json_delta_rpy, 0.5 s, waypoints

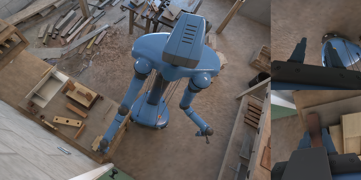R 709 -400 836, 26 -8 -96, -30 -96 0, 31. L 320 501 796, 1 0 -100, 24 -97 0, 45. Base. Camera 703 -172 2443, -39 -5 -92, -24 97 5

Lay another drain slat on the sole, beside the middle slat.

{"right": {"position": {"x": 0.0, "y": 0.2, "z": 7.9}, "rotation": {"roll": 0.0, "pitch": -0.1, "yaw": 0.0}, "grip": 0.00}, "left": {"position": {"x": -0.1, "y": 0.1, "z": 0.0}}, "base": {"forward": 0.1, "left": 0.0, "turn_left": 0.0}}
